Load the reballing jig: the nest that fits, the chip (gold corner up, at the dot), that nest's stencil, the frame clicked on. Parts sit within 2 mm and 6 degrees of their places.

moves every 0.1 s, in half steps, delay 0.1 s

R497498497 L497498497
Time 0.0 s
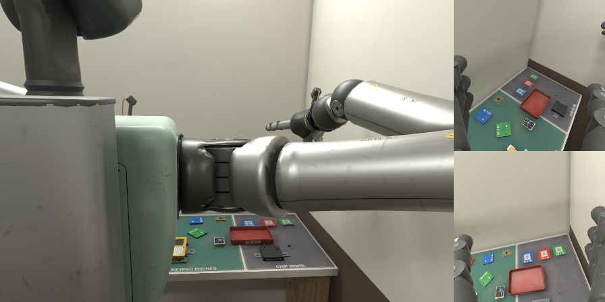C511 R549529455491530595599516504126t500425645i523574647m500574647r477574647e575518314 L453535460580521557560489420126t500576645i523426647m500426647r477426647e331491390

B503504499
B511513495
B521524490
R489496505 L489502505 B529534486
B534540485
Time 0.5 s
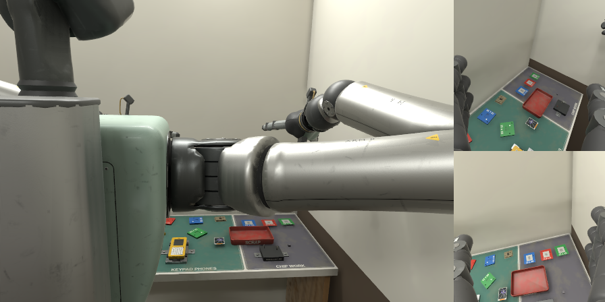C511 R545529457493530595599517502126t500425645i523574647m500574647r477574647e569518316 L449534463581521555558490419126t500576645i523426647m500426647r477426647e325491395

B536542484
B534539485
B527532488
B518522492
B507509496
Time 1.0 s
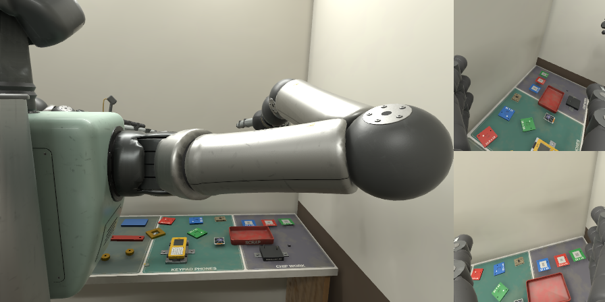C511 R527528467498531595599516497126t500425645i523574647m500574647r477574647e544518323 L431535478584521551553489416126t500576645i523426647m500426647r477426647e306491416

hold
hold
hold
hold
hold
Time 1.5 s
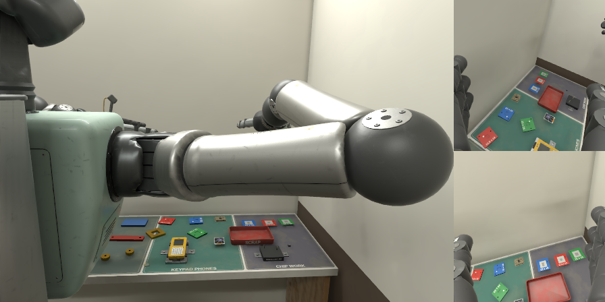C511 R528529466498530595599516497126t500425645i523574647m500574647r477574647e542518323 L432535478584521551553490416126t500576645i523426647m500426647r477426647e304491418

hold
hold
hold
hold
hold
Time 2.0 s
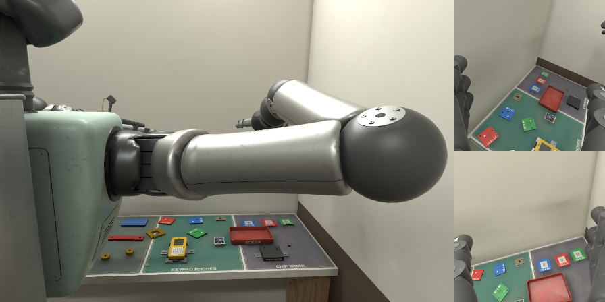C511 R527529466498530595599516497126t500425645i523574647m500574647r477574647e542518324 L431535478584521551553489416126t500576645i523426647m500426647r477426647e304491418

R497492499e501492502 L497492499e500494500
R497480497e501482502 L497480499e500482500
R497466497e501468502 L497466497e500468500
R497454497e501458504 L497456497e500460500
R499444496e501452504 L497446497e499454496
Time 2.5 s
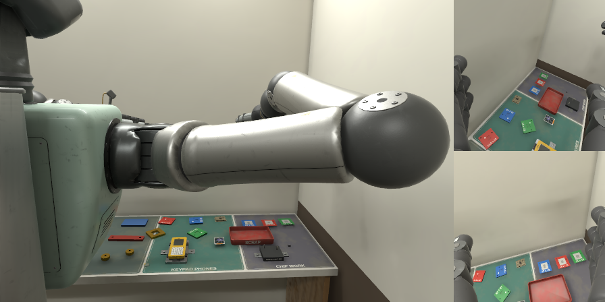C511 R527523467498530595599516497126t500425645i523574647m500574647r477574647e541514324 L431530478584521551553489416126t500576645i523426647m500426647r477426647e304487418

R497448497e501454504 L497448497e499454498
R497456499e501456502 L499454496e500456500
R497458499e501458502 L499458498e501460502
R499458496e501460502 L499458498e501462502
R499458496e501460502 L497458499e501460502
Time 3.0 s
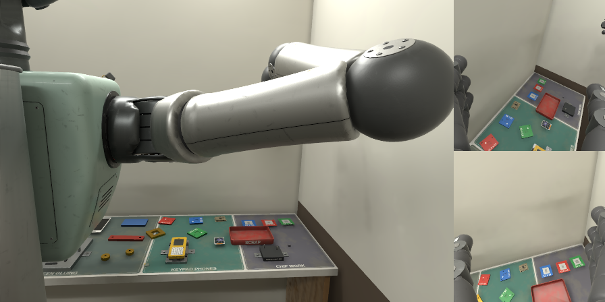C511 R527511467498530595599516497126t500425645i523574647m500574647r477574647e542502324 L431517478584521551553489416126t500576645i523426647m500426647r477426647e304475417

R497456497e501458502 L497456497e500458500
R497458497e501458502 L497458497e500460500
R497460497e501460502 L497462497e501462502
R499458498e503460501 L497460497e501460502
R497460499e503460501 L499460496e501460504
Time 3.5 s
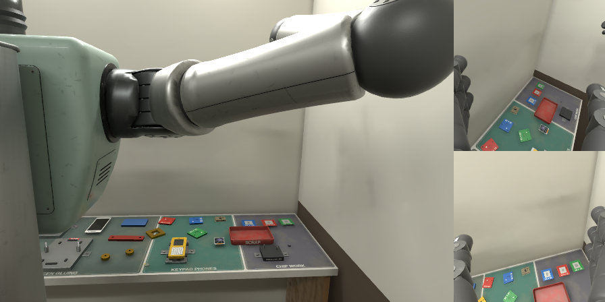C511 R527500466498530595599516497126t500425645i523574647m500574647r477574647e541491324 L431506478584521551553489416126t500576645i523426647m500426647r477426647e304464417

R497466497e502462499 L499466496e502464506
R497480497e500476500 L499480496e502478506
Le501492502
hold
L497498499
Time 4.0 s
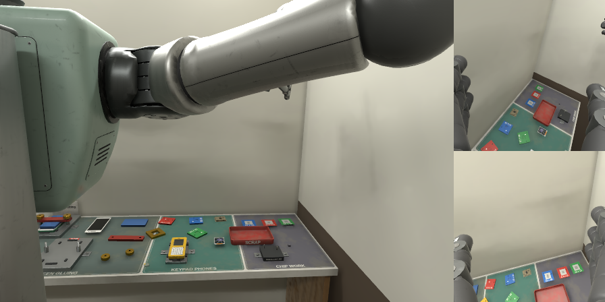C511 R527494467498530595599516497126t500425645i523574647m500574647r477574647e542483324 L431501478584521551553489416126t500576645i523426647m500426647r477426647e304456418

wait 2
Ri500502499r500502499
Ri500509496r500509496
Ri500514493r500514493
Ri500522487r500522487
Ri500516490r500516490
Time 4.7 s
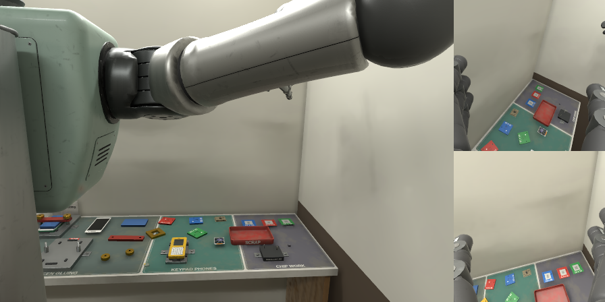C511 R527494467498530595599516497126t500425645i523583642m500574647r477583642e542483324 L431501478584521551553489416126t500576645i523426647m500426647r477426647e304457418

Ri500513491r500513491
Ri500508494r500508494
Ri500506495r500506495
Ri500504497r500504497
R496508499496498508500t500503500m500497500
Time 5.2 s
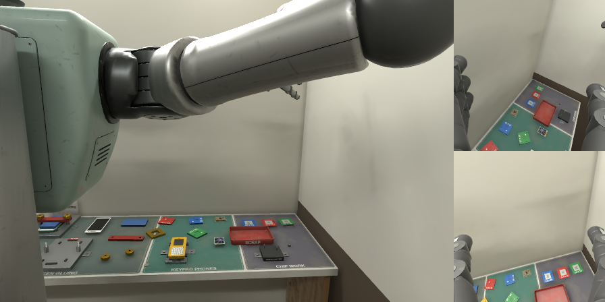C511 R527494467498530595599516497126t500424645i523601631m500574647r477601631e542483324 L431501478584521551553489416126t500576645i523426647m500426647r477426647e304457418

R492532507487496525500t500507500i500501499m500494500r500501499
R488560514478492545500t500510500m500491500
R484586522469488560500t500511500m500490500
R481600525464486566500t500510500m500489500
R479606526466484565500t500508500m500496500
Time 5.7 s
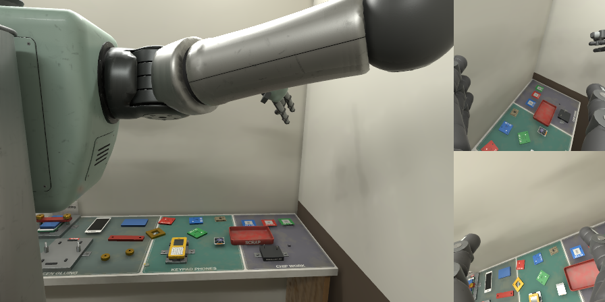C511 R524510471477544587586550497110t500435645i523602629m500563647r477602629e546484330 L431501478584521551553489416126t500576645i523426647m500426647r477426647e304457418

R474608525469484562500m500496499
R472610524473486555500t500498500m500495500
R469606522477492545500t500510502i500497503m500474500r500497503e528532569
R469600520481500531500t500498499i500501500m500499500r500501500e521530565
R470582518485504519500t500502499m500505500e517522547
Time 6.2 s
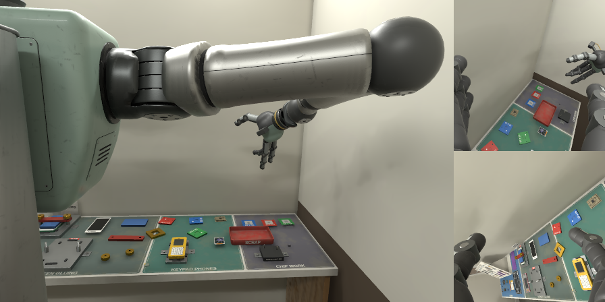C511 R516540478445544571551585487087t500442646i523602630m500547647r477602630e555490348 L431501478584521551553489416126t500576645i523426647m500426647r477426647e304457418

R478558509488508508500i500501499r500501499
R485532505490508503500
R492512501m500502499
Ri500502498r500503498
Rt500499500i500503497
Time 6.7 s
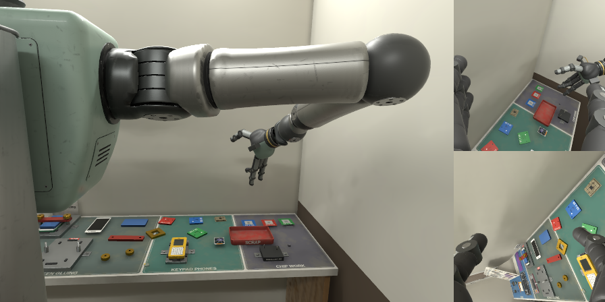C511 R512551480445546569545587478097t500442645i523600631m500557647r477600631e557494356 L431501478584521551553489416126t500576645i523426647m500426647r477426647e304457418

Rr500502498
hold
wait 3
R496496495
R496494495
hold
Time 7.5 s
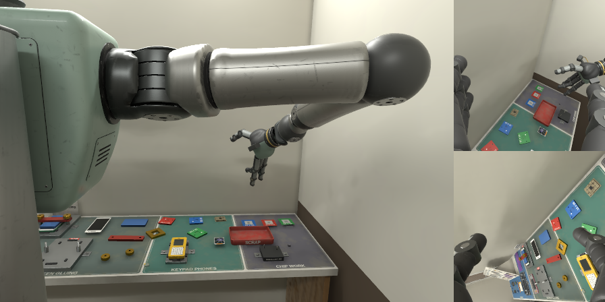C511 R512551480445547569545586478098t500441645i523601631m500557646r477603629e557493356 L431501478584521551553489416126t500576645i523426647m500426647r477426647e304457418

hold
R490518501493508498500t500501500i500502498m500498500
R481538506486516496500t500505500m500495500
R470554512477526495500t500508500m500492500
R464564513469536495500t500511500m500489500
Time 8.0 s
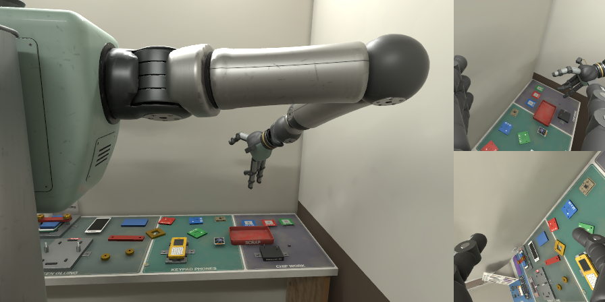C511 R510555481449551570545585471096t500442645i523600631m500555646r477603629e557494358 L431501478584521551553489416126t500576645i523426647m500426647r477426647e304457418

R463566510465542496500t500509500m500488497
R463562510461546498500t500507500m500488492
R465558509459548503500t500505498
R465556509459552504500t500506495m500495493
R467552508459554509500t500507492m500496493
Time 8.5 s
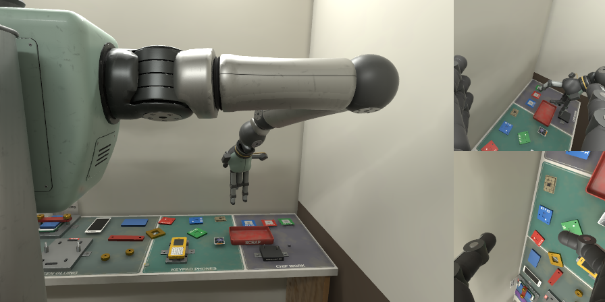C511 R501573484476574563526567431067t500453645i523600632m500538640r477603629e559498378 L431501478584521551553489416126t500576645i523426647m500426647r477426647e304457418

R466546506459556515500t500508491m500497495
R466544505458560520500t500505493e464524617
R468542504460562521500t500503494
R470540503466568524500t500502496
R469542501470570524500t500502500m500497499
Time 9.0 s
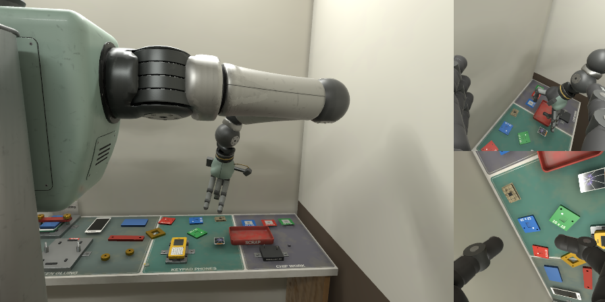C511 R493587486490592538474535410053t500463635i523600632m500534634r477603629e552506408 L431501478584521551553489416126t500576645i523426647m500426647r477426647e304456418

R468540500474574523500t500504503i500501499m500490497r500496504
R468536500477578520500t500499500i500503497m500501500r500499500
R468534500480580515500i500504496m500503501
R469530501482578510500t500498498i500504496r500502498e460516553
R469528501481580506500
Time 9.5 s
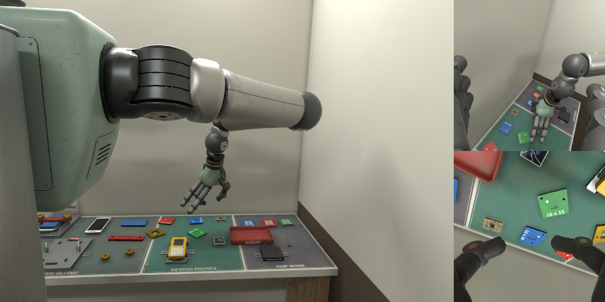C511 R485598487492597521417505445049t500465633i523599632m500532633r477601631e543512422 L431501478584521551553489416126t500576645i523426647m500426647r477426647e304456418

R468526500478580503500r500501500e447502563
R468524500473578500500e438484570
R471520501471578501500e437470566
R475526500470576503500e442482554
R477534499471572507500e450498541
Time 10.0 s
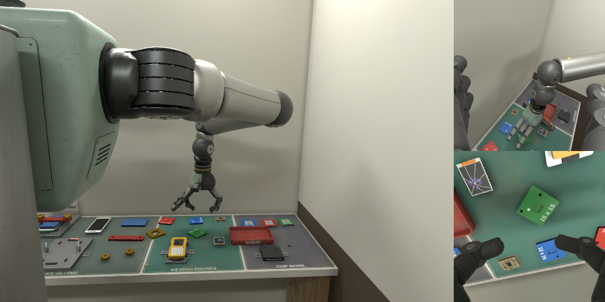C511 R477606487498600501401498516052t500464632i523599632m500534634r477603629e529510439 L431501478584521551553489416126t500576645i523426647m500426647r477426647e304456418

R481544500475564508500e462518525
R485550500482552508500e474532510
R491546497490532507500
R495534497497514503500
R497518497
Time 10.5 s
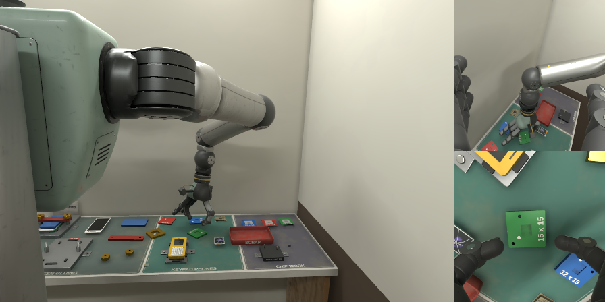C511 R473618487487598484423500563052t500464632i523599632m500534634r477602629e521515444 L431501478584521551553489416126t500576645i523426647m500426647r477426647e304456418

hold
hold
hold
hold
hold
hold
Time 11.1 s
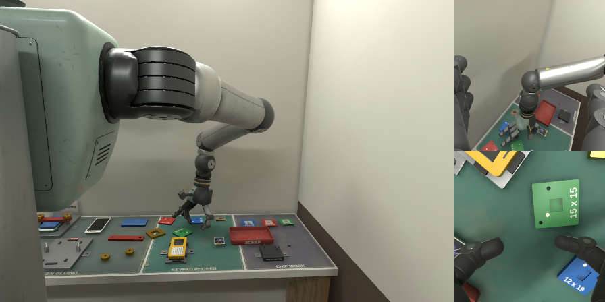C511 R472620487487598484424500565052t500464632i523599632m500534634r477602629e520516444 L431501478584521551553489416126t500576645i523426647m500426647r477426647e304456418

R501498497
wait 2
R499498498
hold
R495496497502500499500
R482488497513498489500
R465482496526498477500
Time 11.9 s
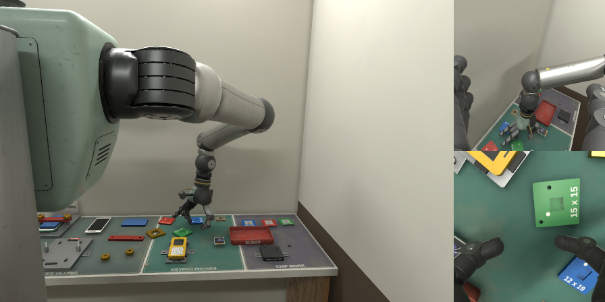C511 R472620487487598485424500565052t500464632i523599632m500534634r477602629e520516444 L431501478584521551553489416126t500576645i523426647m500426647r477426647e304456418

R452486494535498470500
R449496493536498470500
R458504494530498476500
R472508496520498485500
R489504497510500493500
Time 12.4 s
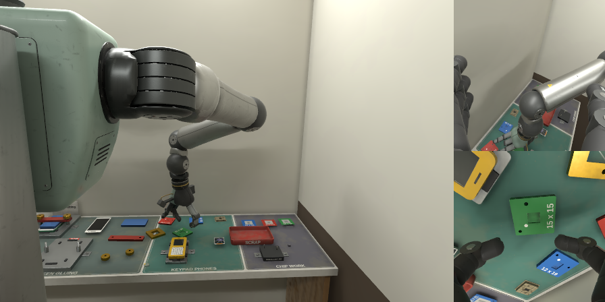C511 R462619487510599513423500563052t500464632i523599632m500534634r477602629e514516448 L431501478584521551553489416126t500576645i523426647m500426647r477426647e304456418

hold
R499498498
hold
hold
hold
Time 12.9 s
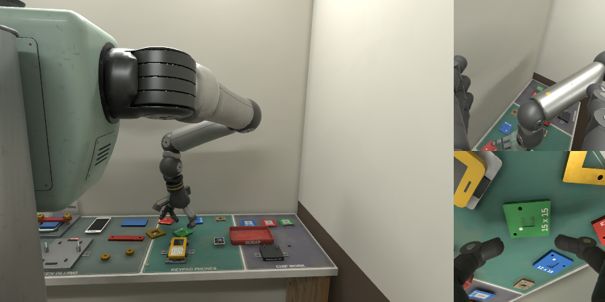C511 R461619487514598517423500563052t500464632i523599632m500534634r477602629e512517449 L431501478584521551553489416126t500576645i523426647m500426647r477426647e304456418

R499514498
R501530497
R501532496e487510504
R499524498e489508504
R500518500
R499514496
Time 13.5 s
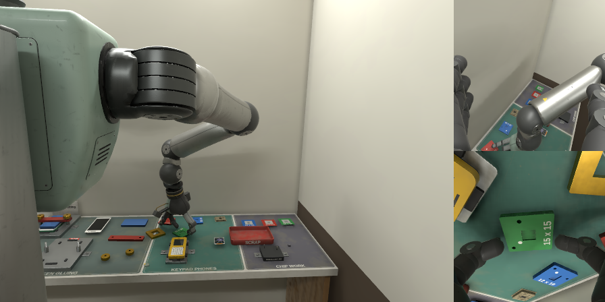C511 R461626487514598517423500563052t500464632i523599632m500534634r477602629e510519450 L431501478584521551553489416126t500576645i523426647m500426647r477426647e304456418

R501506496
Ri500502498
Ri500503498 L499498498
Rt500502498i500503497m500499498
Rt500505497m500495497
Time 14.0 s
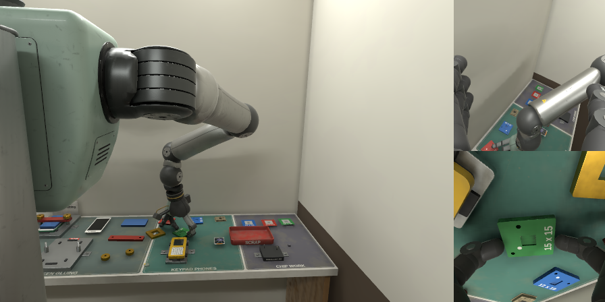C511 R461627487513598517423499563052t500464632i523600632m500534634r477602629e510520449 L431501478584521551553489416126t500576645i523426647m500426647r477426647e304456418

Rt500509497m500492497
R499500498t500500501m500499500
Rt500500501i500498502m500497500r500499501
Rt500501501i500494505m500495500r500495504
Rt500502500m500495499r500493506
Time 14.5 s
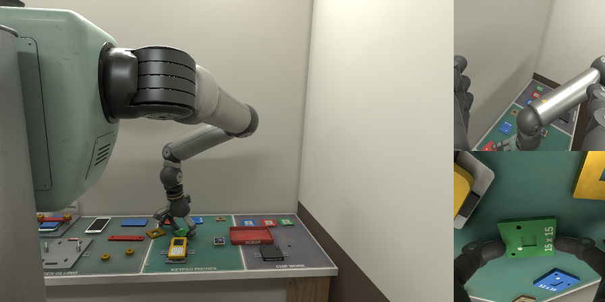C511 R461628487513598517423500563048t500466630i523602630m500532632r477602630e510520449 L431501478584521551553489416126t500576645i523426647m500426647r477426647e304456418

Ri500494505r500493506
Rt500503499i500494505m500496498r500494505
Ri500494505r500495504
Rt500505497i500494505m500495498
R503500495
R501490497
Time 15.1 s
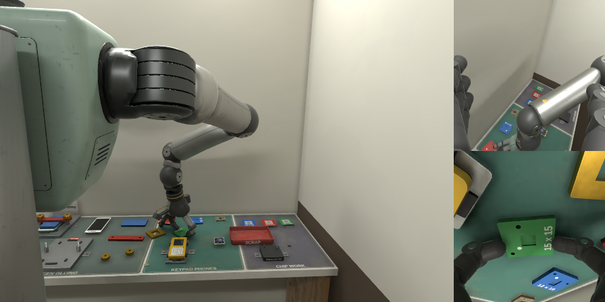C511 R460627487513598517423499563046t500467630i523599633m500530631r477594636e510520449 L431501478584521551553489416126t500576645i523426647m500426647r477426647e304456418

R503474497499496498500i500494505r500497502
R513450494501486497500t500503499i500494505
R527432487503474495500
R551432475503454491500r500499501
R571444467507438487500r500498501
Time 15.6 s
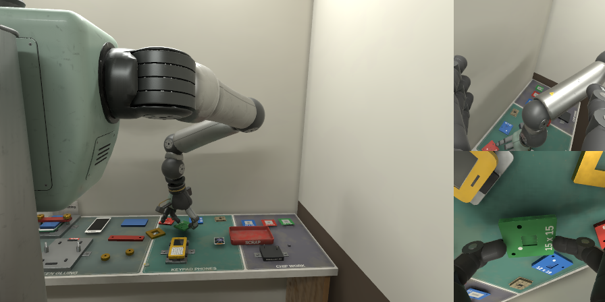C511 R463618486513597520417500555046t500467629i523592638m500531631r477591639e516515448 L431501478584521550553489416126t500576645i523426647m500426647r477426647e304456418

R581462464509430489500e595462430
R583478463510428491500
R579488464510430493500r500498501
R576494463508430493500r500497502
R577494465507430496500
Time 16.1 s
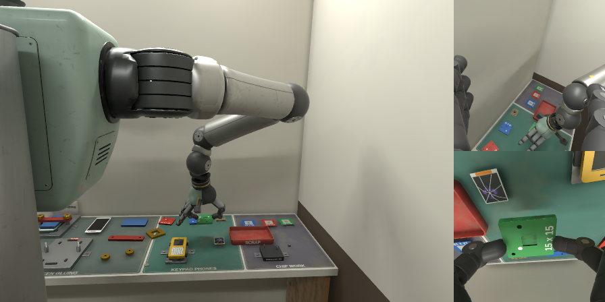C511 R484609477505594533400506496046t500467629i523591639m500531631r477588640e541507426 L431501478584521550553489416126t500576645i523426647m500426647r477426647e304456418

R575496466504432499500
R580498466502430499500
R581498466498426501500
R580500466494426500500
R580502468491428497500
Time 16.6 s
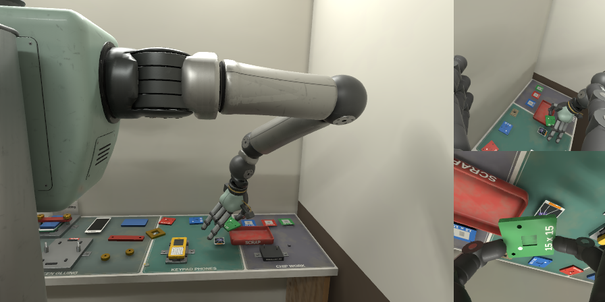C511 R505609468483593532424508436046t500467629i523591639m500531631r477586642e557504392 L431500478584521551553489416126t500576645i523426647m500426647r477426647e304456418

R580506466489428493500
R578508467489426493500
R572514469489432491500
R564518471491438490500
R551522475493450492500
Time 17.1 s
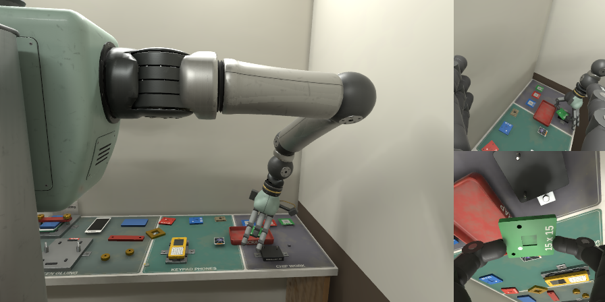C511 R527612459474596508480503402046t500467629i523591639m500531631r477586642e557503390 L431501478584521551553489416126t500576645i523426647m500426647r477426647e304456418

R532522483496466493500
R518520490496480495500
R508516493
R501510497499498498500
hold
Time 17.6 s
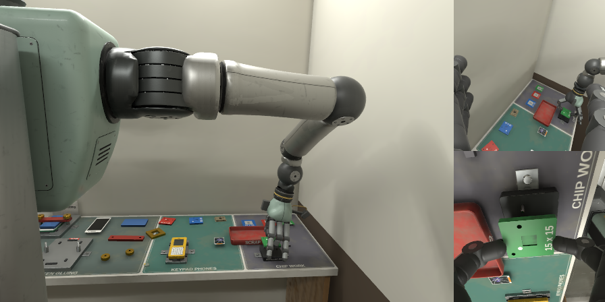C511 R536618455478597497509499400046t500467629i523591639m500531631r477586642e556505396 L431501478584521551553489416126t500576645i523426647m500426647r477426647e304456418

hold
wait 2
R499498496
R499502496501500497500
R500506494501498496500
R502506493498498494500
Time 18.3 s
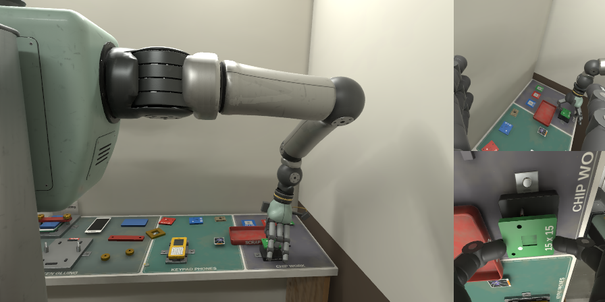C511 R536619455479598497509499400046t500467629i523591639m500531631r477586642e556505396 L431501478584521551553489416126t500576645i523426647m500426647r477426647e304456418

R501506496
R499504498
R499504498
R499506496
R497508497
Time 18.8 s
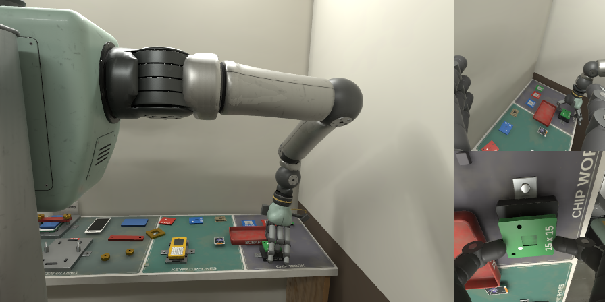C511 R536621455481598496510498401046t500467629i523591639m500531631r477586642e556506397 L431501478584521551553489416126t500576645i523426647m500426647r477426647e304456418

R497508499
R497506499
R499506498
R499506498e498496513
R499506498
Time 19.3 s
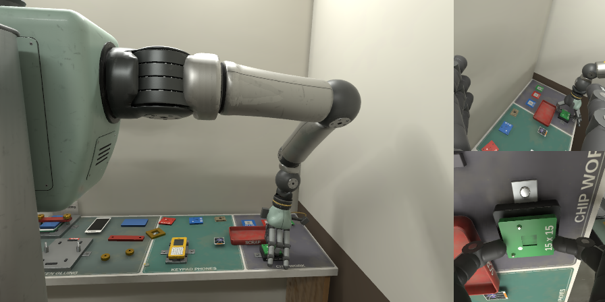C511 R536624455481598496510498401046t500467629i523591639m500531631r477586642e555506398 L431501478584521551553489416126t500576645i523426647m500426647r477426647e304456418

R497504499
R499498498
R499496498
hold
hold
